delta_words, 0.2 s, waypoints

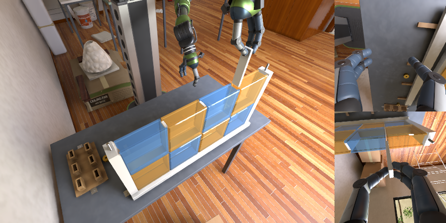R 226 252 466, 25 94 -25, 82 -7 56, 3, tips 0 -10 144, 12 11 146, -12 11 146. L 98 554 734, -2 100 2, 53 3 -85, 81, tips 0 50 145, 12 -49 147, -12 -48 146. Base. Camera 706, -2 74 67, 100 3 0

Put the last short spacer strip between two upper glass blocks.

R down 10 near 1 tipaway 0 close 3t500524487i500477488m500478489 L right 0 open 1t500500500i500500500m500500500 B500500500
